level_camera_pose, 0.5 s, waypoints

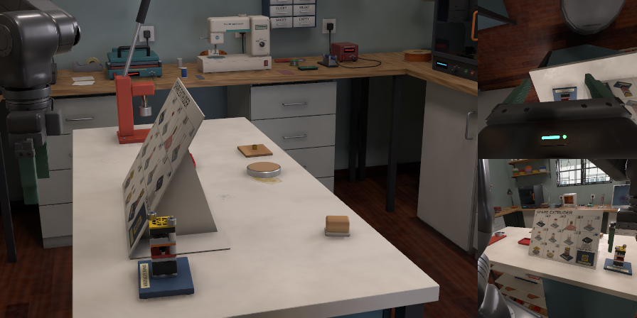R -319 318 930, 0 100 0, -15 0 99, 110. Base. Camera 519, 0 29 96, 100 2 0
R420579482500600500485500599110 B500500500

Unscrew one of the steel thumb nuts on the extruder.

R420579483 B525598500
